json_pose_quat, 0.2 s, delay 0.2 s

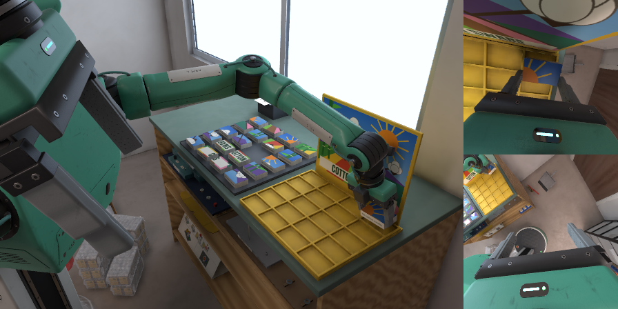R 408 -299 520, 35 19 -92, 30 -95 -8, 110. L 771 233 65, 27 13 -95, 63 -77 7, 74. Base. Camera 537 -505 673, -15 84 -51, 99 15 -5
{"right": {"position": [0.408, -0.299, 0.520], "rotation": [0.071, -0.969, -0.143, -0.189], "gripper": 0.110}, "left": {"position": [0.771, 0.233, 0.065], "rotation": [0.015, -0.929, -0.339, -0.150], "gripper": 0.074}, "base": [0.000, 0.000, 0.000]}

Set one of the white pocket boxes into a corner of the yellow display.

{"left": {"position": [0.781, 0.243, 0.059], "gripper": 0.072}}
